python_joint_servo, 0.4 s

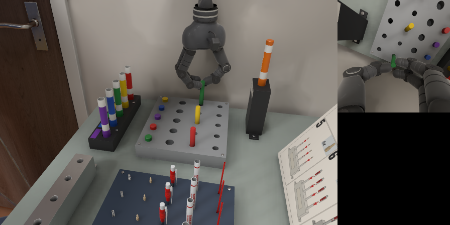R joints 114 8 -117 93 -66 22 -12, 776 81 60, 1 -1 -100, -100 -9 0, 3, tips 0 -15 158, 15 12 161, -15 8 158. Torso joints 585. Camera 633 -598 418, 6 83 -55, 100 -8 -1
arm.servo_j([1.983, 0.147, -2.045, 1.622, -1.150, 0.375, -0.203])
arm.gripper.move(0.003)
arm.move_thumb(0.000, -0.015, 0.158)
arm.move_index(0.015, 0.012, 0.161)
arm.move_middle(-0.015, 0.008, 0.158)
torso.move(0.585)

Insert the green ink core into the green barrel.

arm.servo_j([2.046, 0.188, -1.996, 1.746, -1.177, 0.395, -0.125])
arm.gripper.move(0.000)
arm.move_thumb(0.000, -0.012, 0.157)
arm.move_index(0.015, 0.009, 0.159)
arm.move_middle(-0.015, 0.008, 0.159)
